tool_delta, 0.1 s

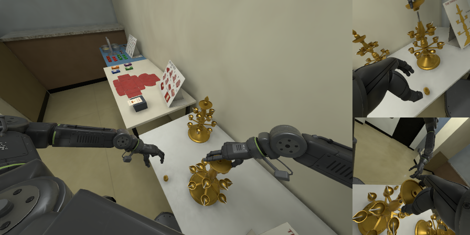R 177 431 179, -7 100 -1, -97 -6 22, 79, tips 13 16 106, 21 114 89, 1 101 103, -8 28 57, -16 29 51. L -102 559 238, 13 94 -32, -93 0 -37, 50, tips 13 -8 105, 20 -70 105, 5 -71 105, -8 -34 55, -18 -33 50. Base. Camera 1492, 0 72 70, 100 0 0

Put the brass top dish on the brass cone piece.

R502500506500500500485t498513498i500501499m501487504r500501499l501500500 L500500500500500500501t500500500i500500500m500500500l500500500 B500500500
